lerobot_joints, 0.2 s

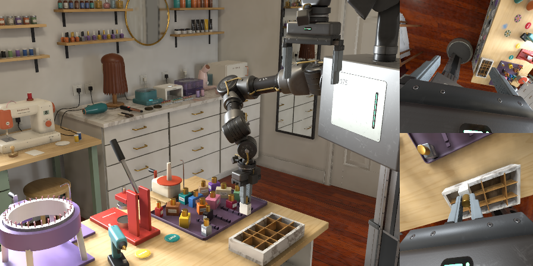R joints 68 60 -109 128 -65 -32 43, 301 -359 174, 0 0 -100, -94 -34 0, 17. L joints 161 16 -123 105 -65 63 -160, 401 149 724, 0 0 -100, 45 -89 0, 110. Torso joints 914. Base. Camera 981 989 881, -33 -90 -28, -94 35 -1
{"right_j1.pos": 68.0, "right_j2.pos": 60.3, "right_j3.pos": -109.4, "right_j4.pos": 128.4, "right_j5.pos": -64.6, "right_j6.pos": -32.0, "right_j7.pos": 43.0, "right_grip.pos": 15, "left_j1.pos": 161.2, "left_j2.pos": 15.6, "left_j3.pos": -122.6, "left_j4.pos": 104.9, "left_j5.pos": -64.9, "left_j6.pos": 63.1, "left_j7.pos": -159.9, "left_grip.pos": 100, "t1.pos": 913.8, "forward.pos": 0.0, "left.pos": 0.0, "turn_left.pos": 0.0}

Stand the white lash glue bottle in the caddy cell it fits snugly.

{"right_j1.pos": 65.1, "right_j2.pos": 54.2, "right_j3.pos": -110.8, "right_j4.pos": 126.4, "right_j5.pos": -62.9, "right_j6.pos": -35.4, "right_j7.pos": 48.0, "right_grip.pos": 0, "left_j1.pos": 161.1, "left_j2.pos": 15.7, "left_j3.pos": -122.4, "left_j4.pos": 105.1, "left_j5.pos": -64.8, "left_j6.pos": 63.0, "left_j7.pos": -159.5, "left_grip.pos": 100, "t1.pos": 914.7, "forward.pos": 0.1, "left.pos": 0.0, "turn_left.pos": 0.0}
